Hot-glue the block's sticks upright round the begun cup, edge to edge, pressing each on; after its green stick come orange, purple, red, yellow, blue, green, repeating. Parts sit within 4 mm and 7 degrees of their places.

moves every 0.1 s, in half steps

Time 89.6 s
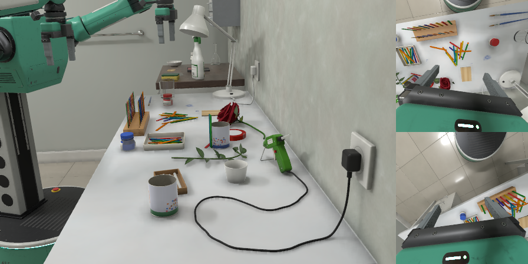C518 R388542577500600500529500596110e322502512 L471535652500600500528500596110e433491737

R499498503 L499498503
B500499500
B502495501
B504490502
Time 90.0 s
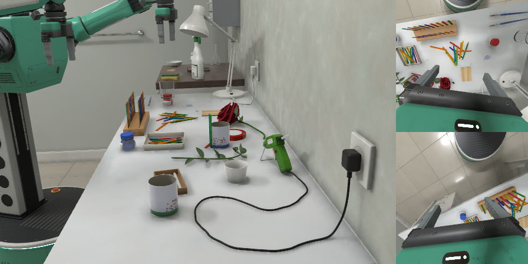C518 R388541576500600500528500596110e323502511 L471535651500600500528500596110e433491736

B505485503
R498500497 B507480503
B509475504
B511471506
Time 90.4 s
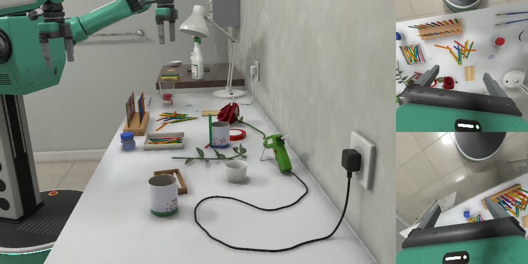C518 R390542566500600500527500596110e325502503 L472535643499600500527500596110e433491728

B512466507
B514461507
B515458507
B516454508
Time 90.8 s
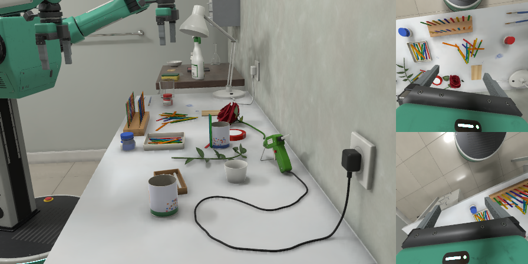C518 R393542552500600500526500597110e329502486 L473535630499600500525500597110e433491713

B518450509
B519447510
B520444510
B521441511
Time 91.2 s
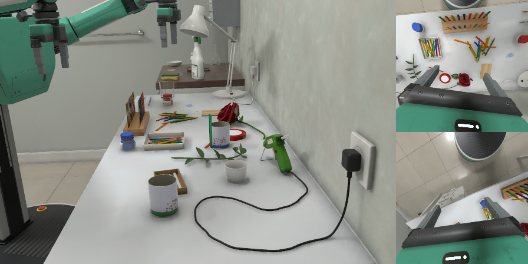C518 R399542527500600500522500597110e336502462 L476535608499600500522500598110e433491693

B523438512
B523437512
B524434512
B524433512
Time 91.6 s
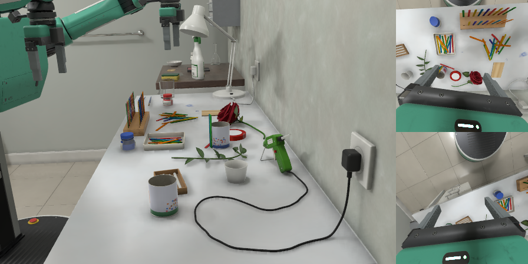C518 R406542501500600500519500598110e346502434 L481535584499600500518500598110e434491668

B525432512
B525431512
B525431513
B525430513
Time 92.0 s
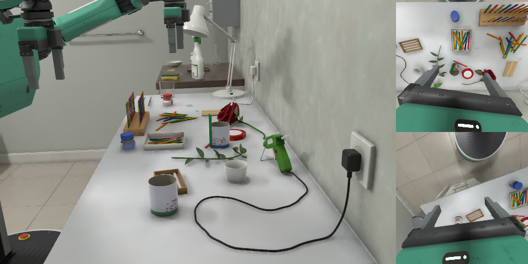C518 R414542476500600500515500599110e357502403 L485535562499600500515500599110e437491641

B525431513
B525431513
B525433512
B524434512
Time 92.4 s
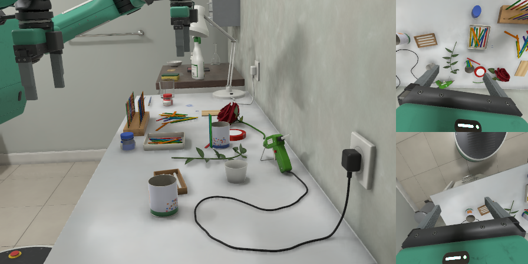C518 R425542444500600500511500599110e370502373 L493535533499600500511500599110e440491613

B523436512
B523437512
B522439511
B521442510
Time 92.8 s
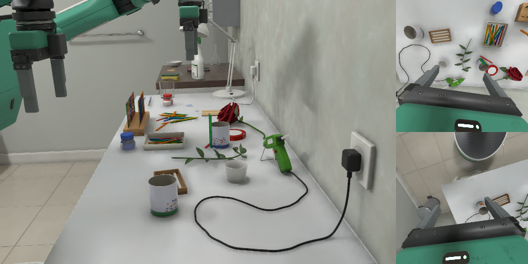C518 R434542420500600500508500600110e383502346 L499535511499600500507500600110e444491589

R498498504 B520445510
B518449509
B517452509
L495498503 B516456508
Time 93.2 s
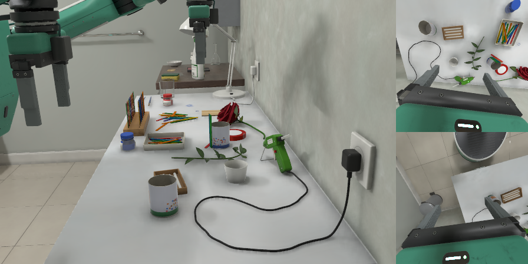C518 R443542400500600500505500600110e394502324 L505535493499600500504500600110e448491569

B515460507
B513464506
B511468506
B510473505
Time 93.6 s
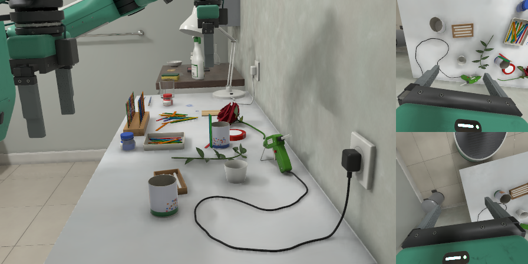C518 R449542387500600500503500600110e402502309 L510535481499600500502500600110e451491555

B508478504
B506483503
B504487503
B503492502
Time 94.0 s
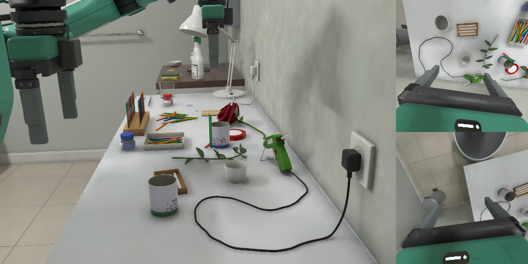C518 R452542381500600500502500600110e406502302 L512535475499600500502500600110e453491548

hold
hold
hold
hold
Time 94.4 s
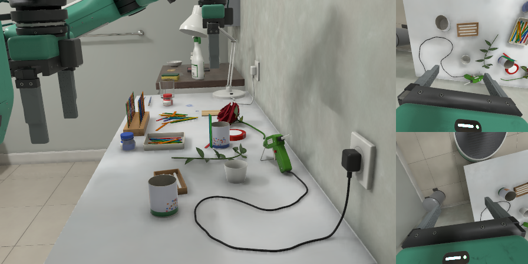C518 R452542381500600500502500600110e407502301 L512535476499600500501500600110e453491547

hold
L500506512500502500490
L500514528500504500500
L501526550500506500500
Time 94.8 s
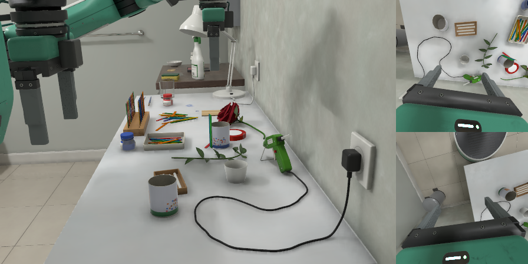C518 R452542381500600500502500600110e407502301 L512537479499600500504500600100e453492549

L503538570500510500500
L504546583499512498500e484528556
L505552589499512498500e478530559
L504552590500512500500e477534557
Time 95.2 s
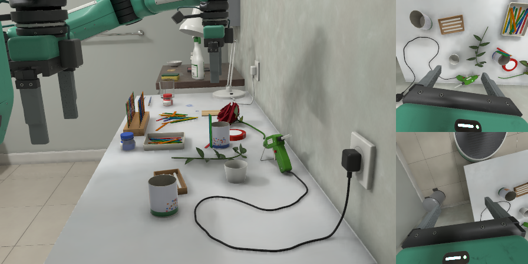C518 R452542381500600500502500600110e407502301 L514548497500600500512500599100e449498562

L504552590500514500500e479536551
L506552591500514500500e477534548
L506552591500514500500e476536546
L505550589500512500500e476532542
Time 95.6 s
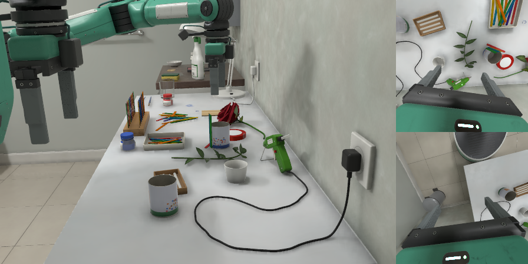C518 R452542381500600500502500600110e407502301 L516558514500600500522500598100e443506573

L504550588502512499500e477528536
L505552589502514499500e478530534
L504552588500514500500e477532532
L504550583500512500500e478532529
